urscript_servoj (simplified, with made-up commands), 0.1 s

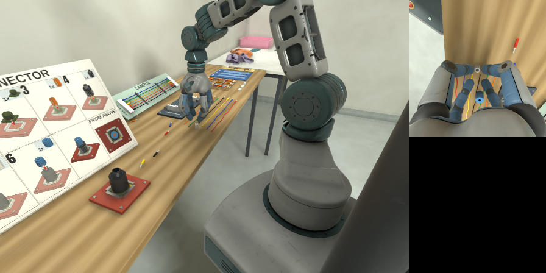R joints 57 -64 21 104 0 55 17, 529 -90 62, 0 0 -100, 99 -16 0, 29, tips 0 -24 157, 24 0 157, 0 24 158, -25 0 158. Torso joints 493. Base. Camera -52 361 405, 66 -56 -51, -64 -77 1
servoj([0.9872, -1.1119, 0.3585, 1.8193, -0.0066, 0.9663, 0.2891])
rq_move(208)
set_thumb([0.000, -0.024, 0.157])
set_index([0.024, 0.000, 0.157])
set_middle([0.000, 0.024, 0.158])
set_ring([-0.025, 0.000, 0.158])
set_torso([0.493])
set_base([0.000, 0.000, 0.0000])

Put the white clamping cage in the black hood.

servoj([0.9861, -1.1125, 0.3637, 1.8222, 0.0029, 0.9598, 0.2839])
rq_move(209)
set_index([0.025, 0.000, 0.158])
set_base([0.000, 0.000, 0.0001])
